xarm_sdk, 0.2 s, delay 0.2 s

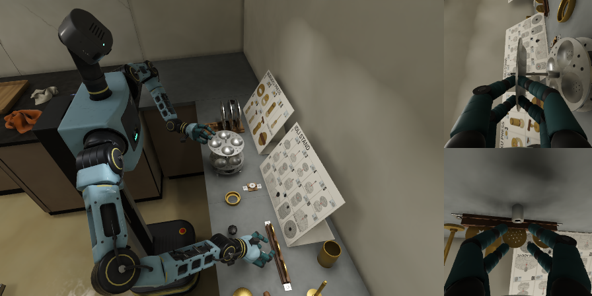R 521 -366 57, 70 17 -69, -23 97 0, 31, tips 19 -24 131, 19 24 131, -19 23 131, -19 -23 131. L 396 165 161, 81 -59 1, 1 0 -100, 0, tips 19 5 131, 19 -7 131, -19 -6 131, -19 6 130. Base. Camera 349 -734 945, 8 72 -69, 99 -15 -5
right.set_servo_cartesian([521.1, -366.1, 56.7, -179.9, 46.4, -166.6])
right.set_gripper_position(238)
right.move_thumb(18.6, -23.6, 131.1)
right.move_index(18.6, 23.9, 131.3)
right.move_middle(-18.6, 23.2, 131.0)
right.move_ring(-18.6, -23.3, 131.0)
left.set_servo_cartesian([396.3, 165.3, 161.0, -89.5, 0.4, -126.2])
left.set_gripper_position(0)
left.move_thumb(18.5, 4.8, 130.6)
left.move_index(18.6, -7.2, 130.7)
left.move_middle(-18.6, -6.4, 130.8)
left.move_ring(-18.6, 5.8, 129.8)
base.move(0.0, 0.0, 0.0)

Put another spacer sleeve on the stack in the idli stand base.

right.set_servo_cartesian([521.1, -366.8, 34.4, -180.0, 46.3, -165.5])
right.set_gripper_position(237)
right.move_thumb(18.6, -24.5, 131.1)
right.move_index(18.6, 24.0, 131.2)
right.move_middle(-18.6, 23.5, 131.0)
right.move_ring(-18.6, -23.6, 131.0)
left.set_servo_cartesian([395.6, 164.4, 101.8, -89.2, 1.1, -125.4])
left.set_gripper_position(3)
left.move_thumb(18.3, -20.6, 114.5)
left.move_index(18.6, 30.5, 101.1)
left.move_middle(-18.6, 31.1, 100.7)
left.move_ring(-18.6, -28.7, 102.8)
base.move(0.0, -0.1, 0.0)
